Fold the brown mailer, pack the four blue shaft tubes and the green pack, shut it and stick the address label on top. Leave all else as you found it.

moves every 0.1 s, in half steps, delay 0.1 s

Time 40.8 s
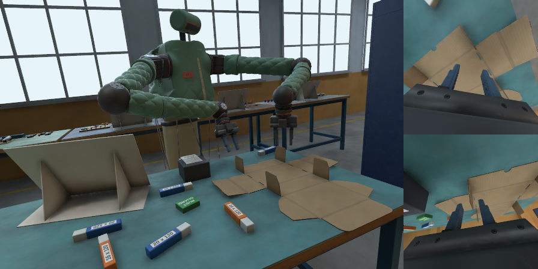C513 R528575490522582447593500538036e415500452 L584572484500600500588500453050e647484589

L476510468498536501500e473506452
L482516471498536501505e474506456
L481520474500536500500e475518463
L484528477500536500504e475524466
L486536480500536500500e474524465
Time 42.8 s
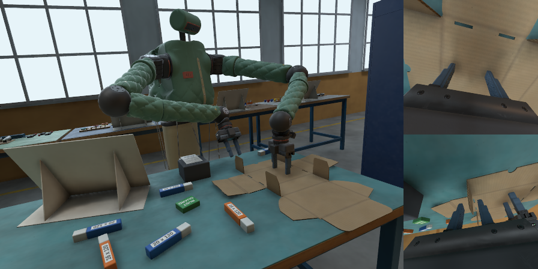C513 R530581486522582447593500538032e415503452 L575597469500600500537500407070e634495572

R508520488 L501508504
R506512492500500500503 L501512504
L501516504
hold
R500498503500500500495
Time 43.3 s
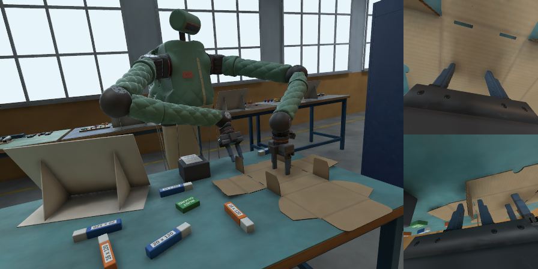C513 R532586484522582447593499537035e416504453 L575597469500600500537500407070e634495572

hold
hold
R501498502500500500496
hold
R501498502500500500496
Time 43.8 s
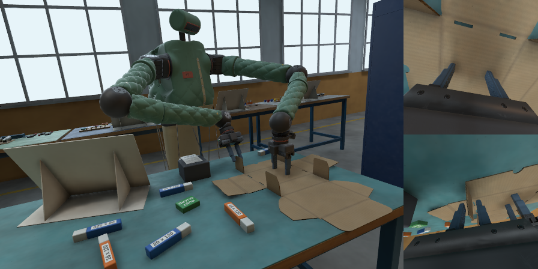C513 R531586484522582447593499537026e416504453 L575598469500600500537500407070e634496572

hold
R498496501498500501496
hold
R501498502500500500496
R501498502
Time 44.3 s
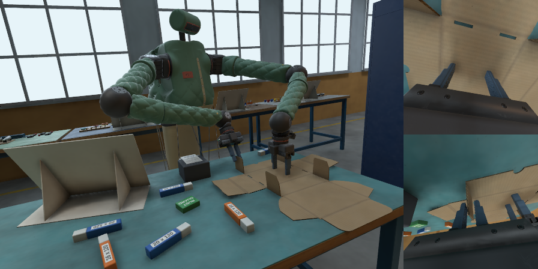C513 R531586484521582447593500537018e416504453 L575598469500600500537500407070e634496572

R500498503500500500496
hold
R501498502500500500497
R501496502
R501496502500500500497
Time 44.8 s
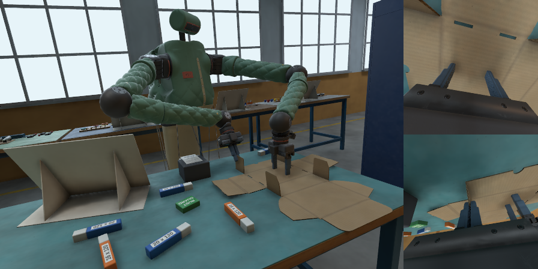C513 R531586484521582447593500537003e416504453 L575598469500600500537500407070e634496572

hold
R502494499507500502500
R504490492519500508506
R505486488527500511500e495470491
R506486485530500512500
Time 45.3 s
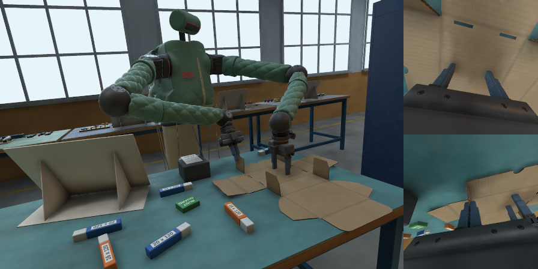C513 R532585483518588456593500537002e415501452 L575597469500600500537500407070e634496571

R509486482531500513500
R509486482531500513500
R509488480531500513500
R511488478532500510500e507486496
R509490480532502510500e510490497
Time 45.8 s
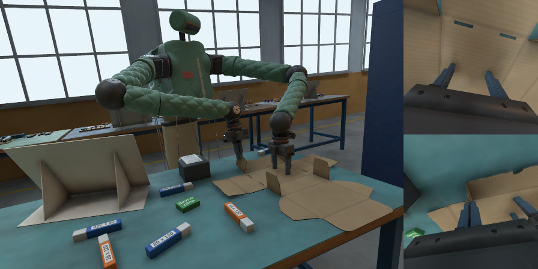C513 R533582479507598482593501537003e414496451 L576597469500600500537500407070e634496571

R511492478530502512500e516496497 L499516506
R511494478530500512500e520502499
R511496478530500512500
R511498476530500512500
R511502476529500510500
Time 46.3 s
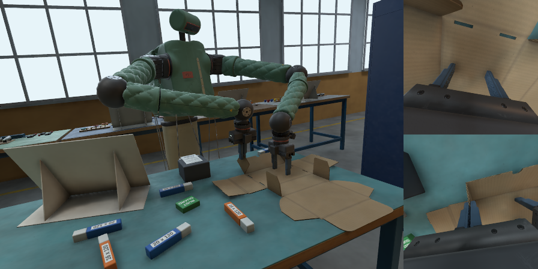C513 R535580474495599513593500537002e417494450 L576597469500600500538500407070e634496571

R512504474526502510500
R514508470522502508500
R515512467511500504500
R516518463503500500500
R516524463
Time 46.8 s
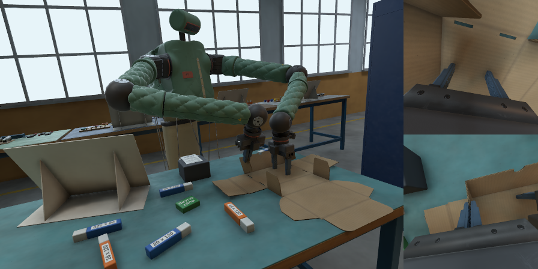C513 R538581467486592536593500537003e423498451 L576597469500600500538500407070e634496571

R515530465496502498500e531510503
R511528476e524510504
R507518489
R502510499496500498540
R500506500496500498540
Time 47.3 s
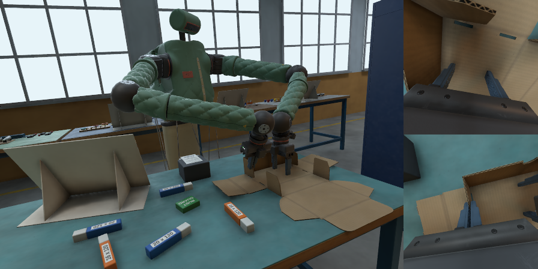C513 R541586460486592537593500537003e428499451 L576598469500600500538500407070e634495571

R500506503496502498540
R500500503497502500523
hold
hold
R507496484499500498500
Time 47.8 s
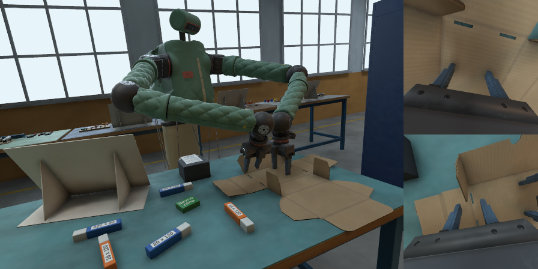C513 R541587460486593535593500536045e427500451 L576598469500600500538500407070e634495572

R520496452496500498500
R530496429496500498500
R534496418496500498500
R532496419494500499500e558496504
R534494418493500498500e563494505
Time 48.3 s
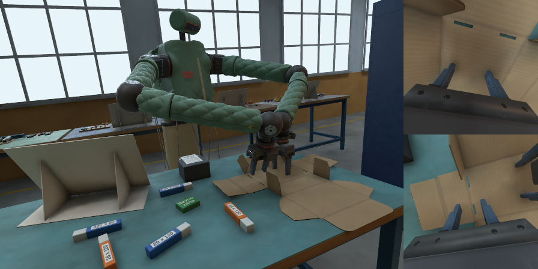C513 R546587446488593534593499536045e433500452 L576597469500600500538500407070e634495572

R533492421493500498500e566498508
R531494421e571502511
R525496438496500498500
R512498470
hold
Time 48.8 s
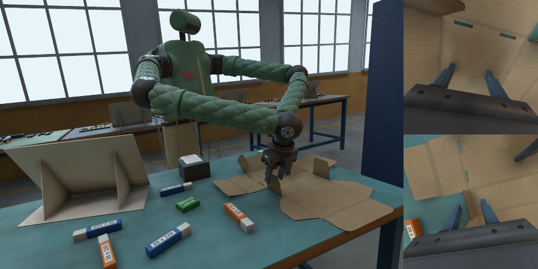C513 R554586426489595530593499536045e446498453 L576598469500600500537500407070e634495572

hold
R499496498498498501496
R499496496498496501500
R500498497500498500496
hold
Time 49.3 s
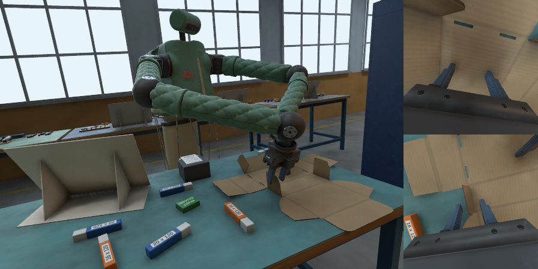C513 R555586424488595529593500538041e447497453 L576597469500600500537500407070e634495572

R498498501500500500496
hold
R500496503499500498496
hold
R500498503500500500496
